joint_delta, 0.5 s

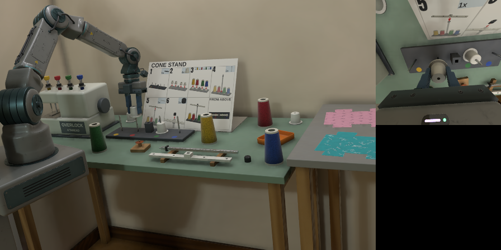R joints -33 51 -35 87 29 60 -23, 602 103 107, -13 -4 -99, 23 -97 1, 37. Torso joints 484. Base. Camera -608 -1277 595, 71 64 -30, 63 -76 -13

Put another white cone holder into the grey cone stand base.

R507518511502508478496490
